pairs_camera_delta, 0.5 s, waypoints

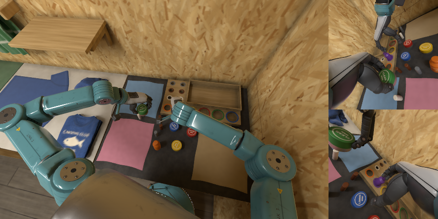R 56 15 725, 6 47 88, -3 -88 48, 72, tips 15 3 124, 21 90 126, 4 90 125. L -103 -2 707, 6 47 88, -87 45 -18, 44, tips 16 -16 124, 21 -75 125, 4 -76 125. Base. Camera 781, -6 -47 -88

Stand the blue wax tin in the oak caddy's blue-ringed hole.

R: position x=-6 y=+46 z=+25 rotation rx=+0.7 ry=+6.9 rz=+12.5 grip=+1 thumb thumb_x=+0 thumb_y=+0 thumb_z=+0 index index_x=+0 index_y=+0 index_z=+0 middle middle_x=+0 middle_y=+0 middle_z=+0 | L: position x=+0 y=+0 z=+0 grip=-15 thumb thumb_x=+1 thumb_y=-17 thumb_z=-3 index index_x=+0 index_y=+11 index_z=-2 middle middle_x=+0 middle_y=+7 middle_z=-2 | base forward=+0 left=+0 turn_left=+0.0
